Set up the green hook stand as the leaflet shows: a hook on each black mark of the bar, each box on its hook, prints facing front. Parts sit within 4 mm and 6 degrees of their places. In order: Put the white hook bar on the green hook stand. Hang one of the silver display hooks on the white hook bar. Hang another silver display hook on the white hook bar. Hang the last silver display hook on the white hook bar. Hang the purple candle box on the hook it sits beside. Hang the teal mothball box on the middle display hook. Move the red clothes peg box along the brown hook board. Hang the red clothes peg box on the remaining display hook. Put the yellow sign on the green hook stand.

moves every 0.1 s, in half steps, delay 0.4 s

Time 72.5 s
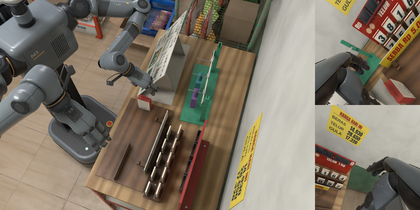C562 R450698338500600500580500439096t517487622i529606623m506607625r482607621e359700338 L482781424512597523408502540078t516500624i528406625m506406625r487460567e478745512

hold
L500502500
L500516500
L501532501
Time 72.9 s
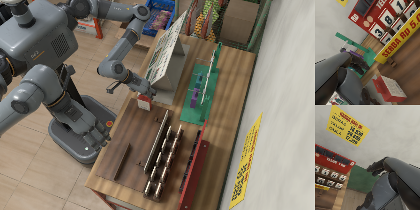C562 R450697338500600501580500439096t517487622i529606623m506607625r482607621e359700338 L481789423511597523406502535078t516500624i528406625m506406625r487460567e477749510

L503546500501500501500
L501552499
L500546500e493508504
L500536500t501497500i500501500m500502500
L500524500t501492500i499507500m500508500
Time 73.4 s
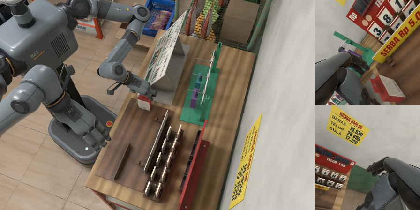C562 R450697338500600501580500439096t517487622i529606623m506607625r482607621e359700338 L481792423511597524406502535078t516500624i528406625m506406625r487460567e476750510

L499514501t500488500i499510500m500512500
Lt500489500i499510500m500512500
Lt500496500i499509500m500505500
Li500498500m500501499
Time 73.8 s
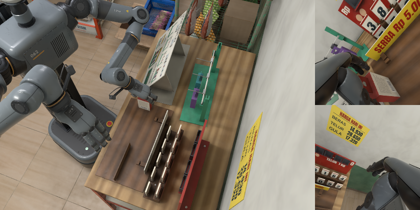C562 R450697338500600501580500439096t517487622i529606623m506607625r482607621e358700337 L481802423510596524406501535078t516500624i528406625m506406625r487460567e475752510

L500500500t501492500i500499500m500503499r500500498
Lt501486500i500501500m500505499r500500497
Li500504499
Lt501487499i500506500m500508499r500500497
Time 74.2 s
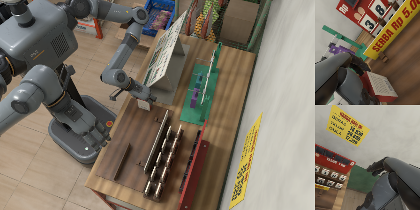C562 R450698338500600501580500439096t517487622i529606623m506607625r482607621e358700338 L481803423510597524406501535061t517493624i527416625m506416625r487460567e475753510

Li500507500r500500497
L500496500
L500480500r500500497
L500466497
L495466488
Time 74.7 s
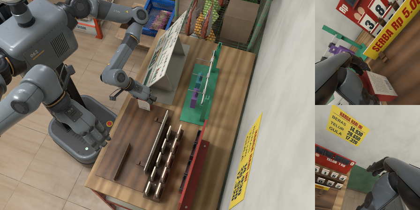C562 R450697338500600501580500439096t517487622i529606623m506607625r482607621e358700338 L481804423510597524406501535059t517490624i527414625m506415625r487460564e474753510

L490474474i500505500r500499498
L481484450500502500500
L474492427e502514419
L467498413t500487499r500499498e498512405
